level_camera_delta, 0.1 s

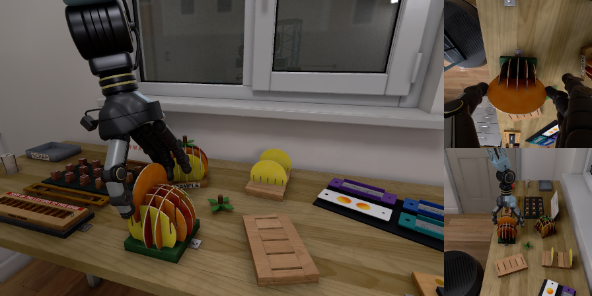R -137 228 420, 21 97 -8, 30 1 95, 114, tips 0 -72 176, 30 95 176, 0 66 178, -30 94 177. Camera 344, 0 34 94, 100 0 0

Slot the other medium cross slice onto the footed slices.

R500512500500500500485t500518501i500500500m500474500r500500500
